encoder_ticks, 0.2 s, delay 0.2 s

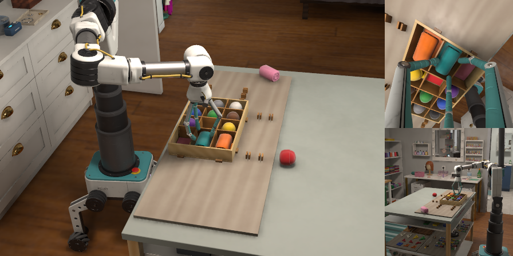R joints 110 80 -115 102 -89 81 30, 451 -419 81, 1 0 -100, -99 15 -1, 57, tips 0 -35 199, 30 17 199, -30 17 199. Torso joints 324. Base. Camera 632 -1970 1158, -11 82 -56, 99 11 -4
3303,2957,740,3214,1032,2970,2393,57,0,-35,199,30,17,199,-30,17,199,324,0,0,2048

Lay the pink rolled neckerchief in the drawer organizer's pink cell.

3288,2822,779,3203,1072,2982,2415,56,0,-34,199,29,17,199,-30,18,199,324,0,0,2048
